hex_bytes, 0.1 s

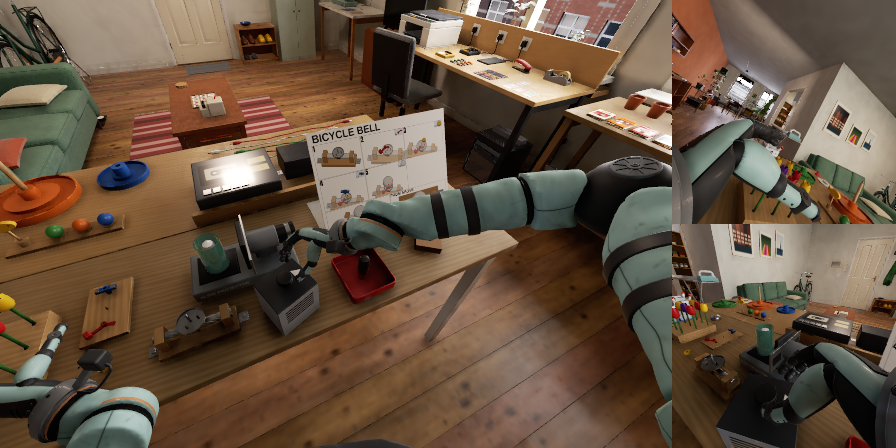R -79 438 302, -53 76 -38, -58 0 81, 42, tips 12 12 104, 18 67 105, 3 67 105. L -435 382 132, -60 9 80, 78 29 55, 81, tips 13 10 103, 18 -89 104, 3 -89 105. Base. Head -6 38. Camera 591, 1 72 69, 100 -2 0

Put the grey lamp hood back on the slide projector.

7F87FC8758008008007AC800800800800800800800800800800800800800800800000800800800800800800800800800800800800800800
